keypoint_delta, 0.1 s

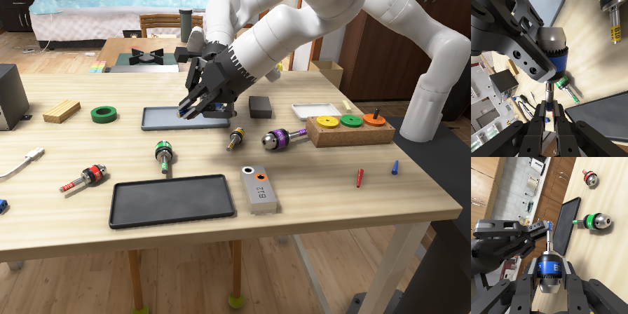R -38 294 655, -5 33 -94, -35 88 33, 35. L -70 281 580, -68 71 19, 55 66 -51, 11. Camera 413, 3 56 83, 100 -5 0

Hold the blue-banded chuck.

R500499500488531512512469489 L501500501495493505506507494
